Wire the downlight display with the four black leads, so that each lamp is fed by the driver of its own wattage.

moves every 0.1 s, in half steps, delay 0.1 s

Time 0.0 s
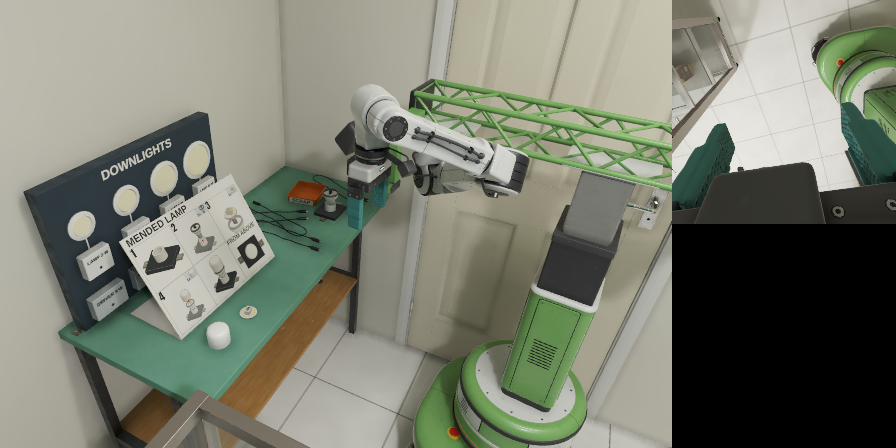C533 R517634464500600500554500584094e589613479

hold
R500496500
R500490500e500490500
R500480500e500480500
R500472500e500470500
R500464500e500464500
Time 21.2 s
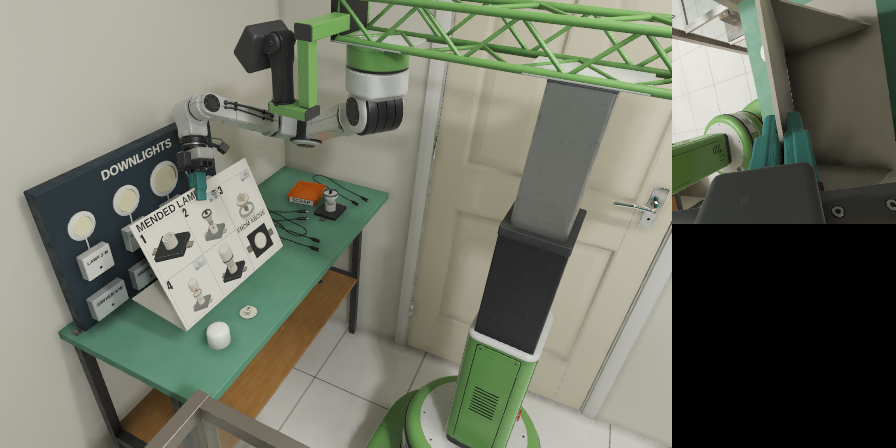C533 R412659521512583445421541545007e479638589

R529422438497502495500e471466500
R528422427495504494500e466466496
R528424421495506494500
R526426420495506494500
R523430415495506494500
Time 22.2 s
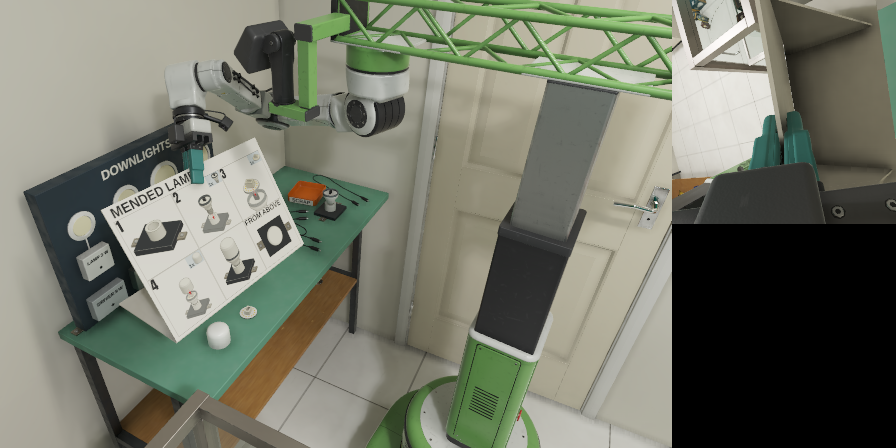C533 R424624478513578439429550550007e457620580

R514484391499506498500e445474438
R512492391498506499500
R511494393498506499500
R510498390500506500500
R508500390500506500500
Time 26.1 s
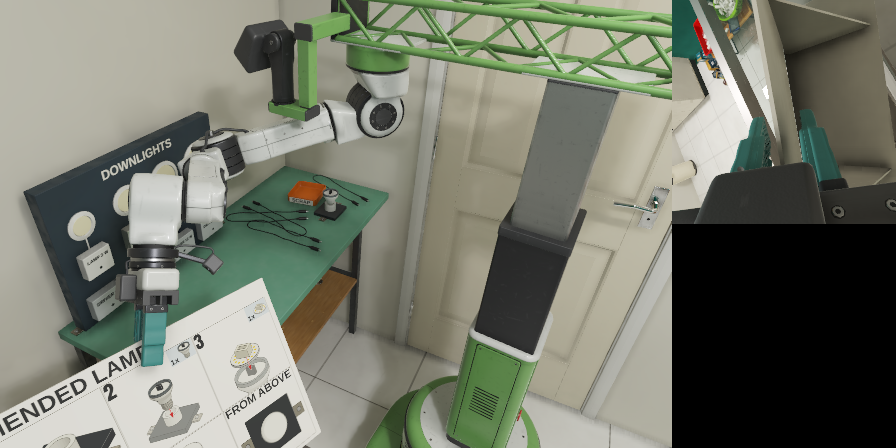C533 R433633365500578437442551563028e437610485

R499454537
R500450544502500499500
R497458553503502497500
R490472568505506497500e482484553
R481492584506508495500e481496570
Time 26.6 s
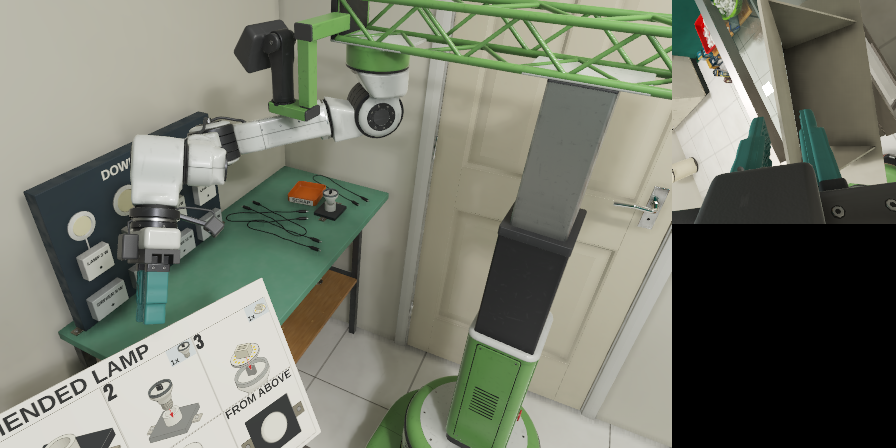C533 R433622376500578438443551564028e434606493

R476510595508510494500
R474524603511510493500
R471530604511510493500
R471534604509512492500
R471538604511512493500e503522588
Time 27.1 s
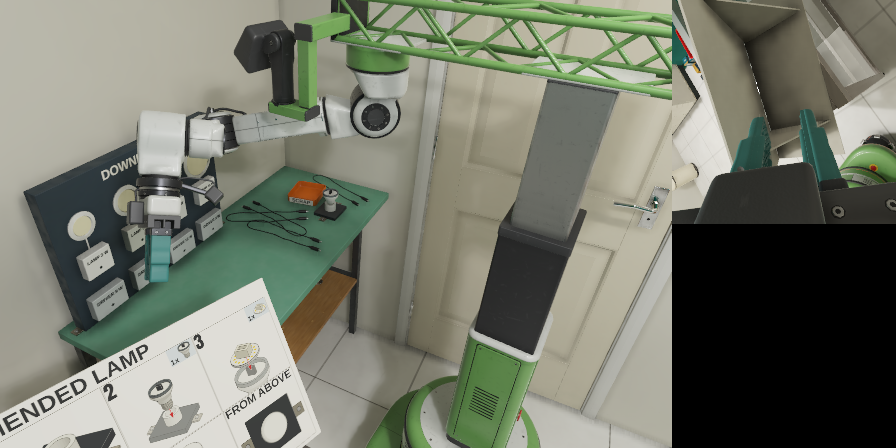C533 R427625401499582443451549572028e430609513

R471538604510512495500e507518588
R469536604510512495500e512518587
R471536604510512495500
R471536604510512495500
R471536604510512495500
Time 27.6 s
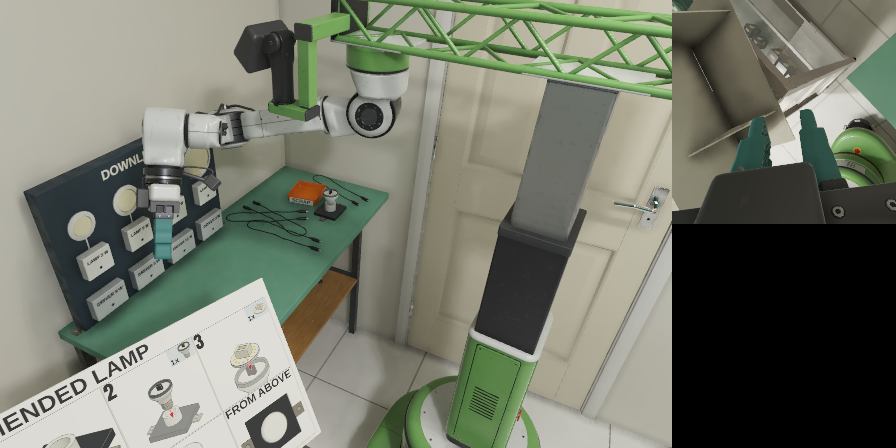C533 R420635428497587450462545581028e433615537

R472536602510512495500
R476536603510512495500
R479534606510512495500e535514577
R481534607507514496500e540514575
R485534606509514497500e545514574
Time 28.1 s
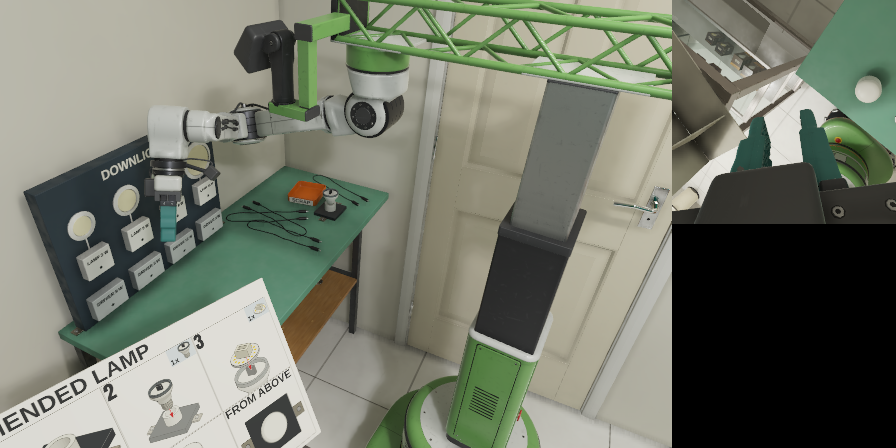C533 R413644456496591458474540588028e442621557

R493534607509512497500e548514571
R497532608509512497500e551512567
R504532607509512497500e557514567
R507532609509514497500e562514564
R512532608509514497500e565514561
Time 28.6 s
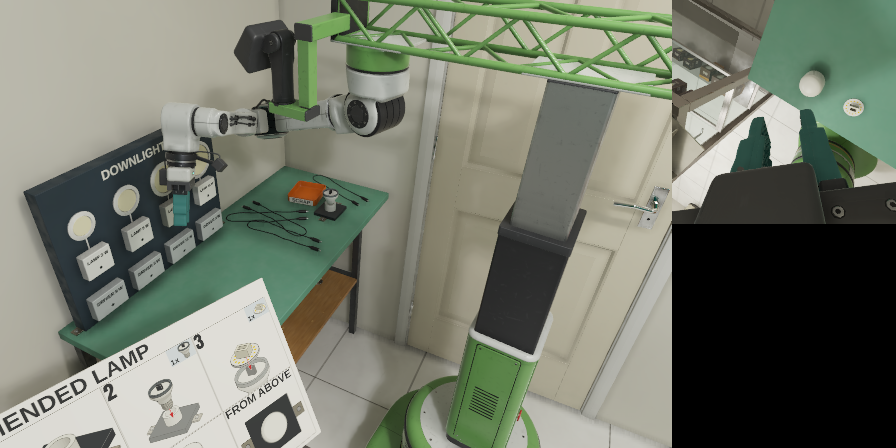C533 R412653485495594465486534593028e456626576

R512530608509514497500e566512557
R514530606509514497500e569510554
R514530606509512497500
R516530607509512497500
R516530609509514498500
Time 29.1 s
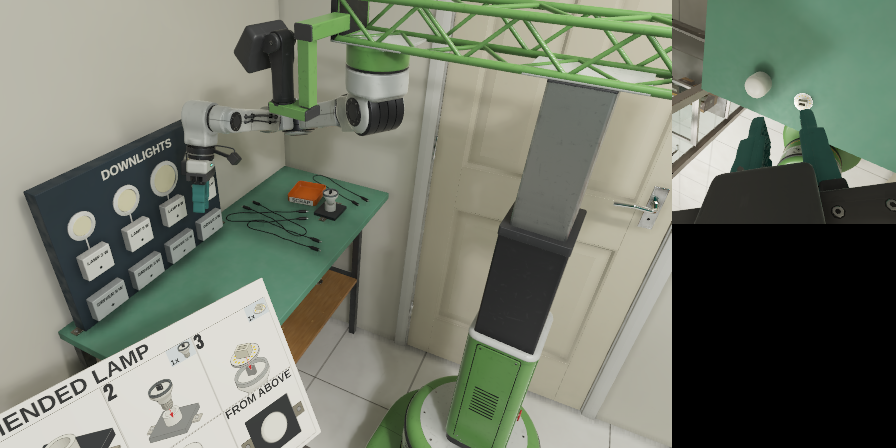C533 R415662513493596473499527596028e474629591

R516530609509514498500
R516528607509514498500e573500534
R518530608509514498500e572498530
R518530610509514498500e570500525
R516530607509514498500e565502519
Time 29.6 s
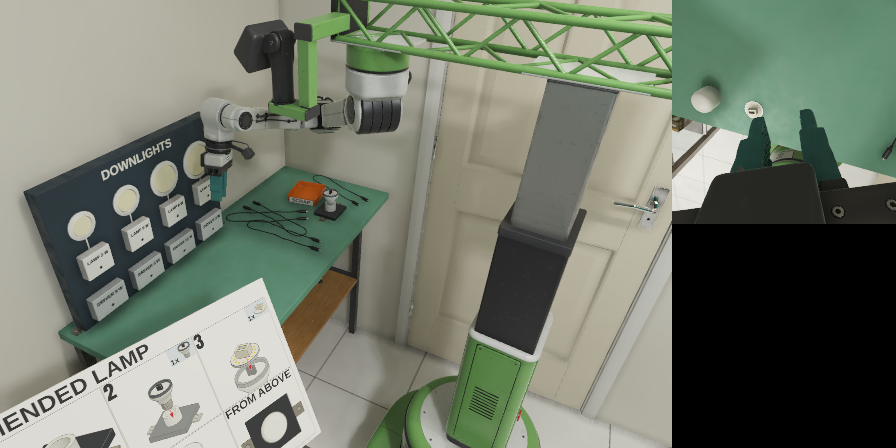C533 R420670542492598481511520597028e495631600

R516528607508514500500e562500516
R516528607508514500500e559500513
R516530609508514500500e553498510
R516530609509514498500
R516528607508514500500
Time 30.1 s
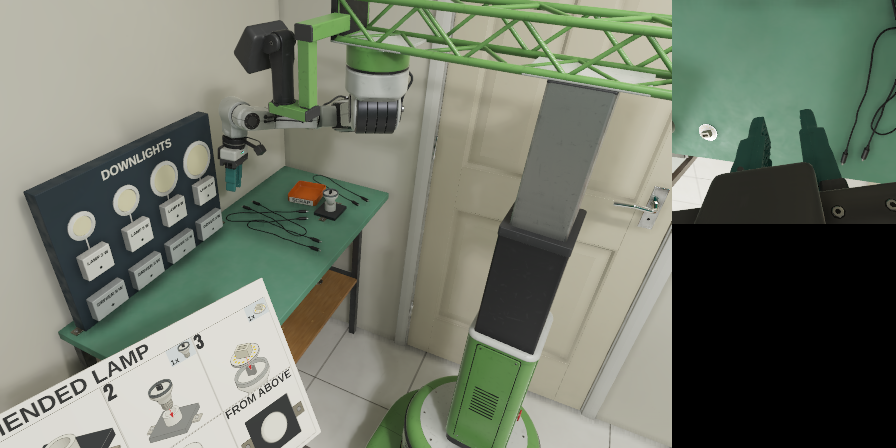C533 R424678570491599489524513596028e511631604

R516530607508514500500
R516530607508514500500
R516530607508514500500e530496503
R516532607508514502500e526494504
R514536606510514503500
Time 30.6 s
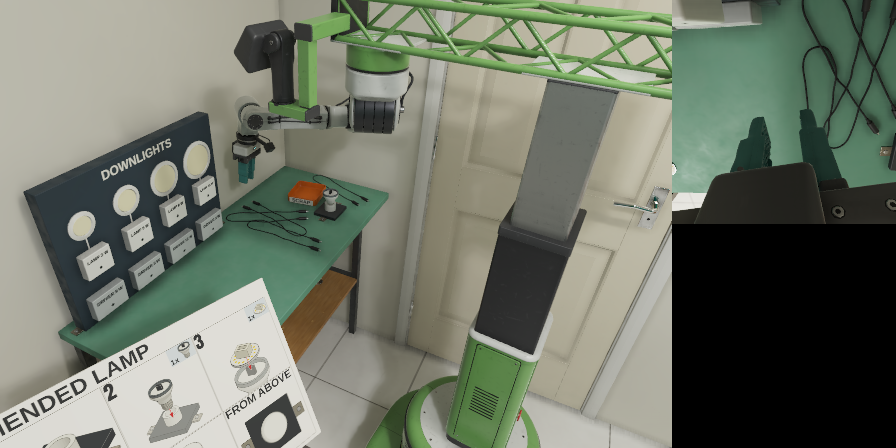C533 R429686599490599497536507593028e521631604

R512542602510514503500
R507552588508514502500
R504564572506512502500
R498564549506508502500e486520490
R494550527504506501500e488514492
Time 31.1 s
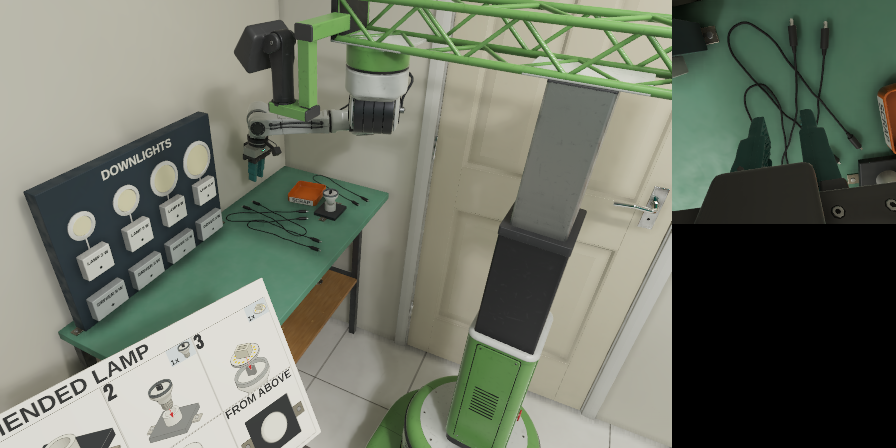C533 R432699624488599504547502588028e523634603

R495530509
R498514501
R498502499502500501500
hold
hold
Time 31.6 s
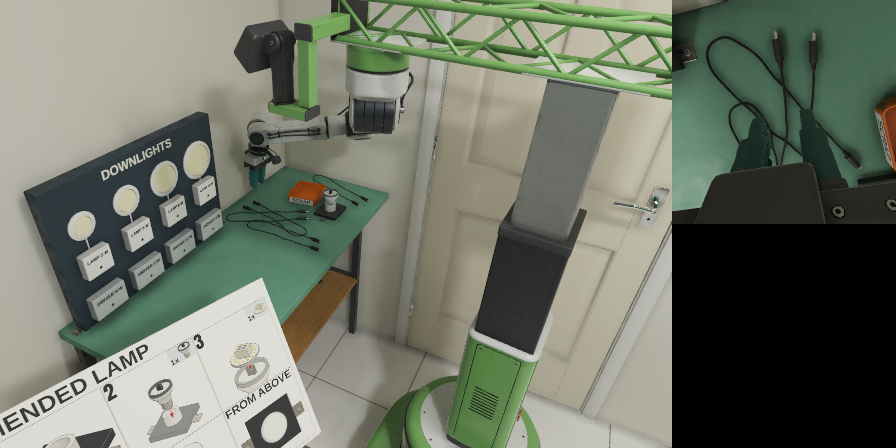C533 R431706628488599506549500587028e521637602

R495508503501500502500
R490520505504500507500
R481540509507502512500
R475554515509502517500
R470562516511502520500
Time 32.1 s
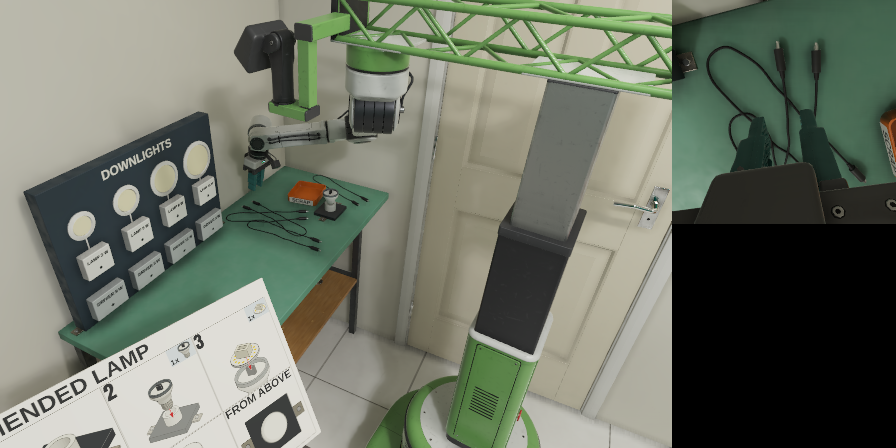C533 R429711629483598509550500587028e520640600

R470560516513502520500e495538475
R476546512510500515500
R485528508505500510500
R493514502503500505500
hold
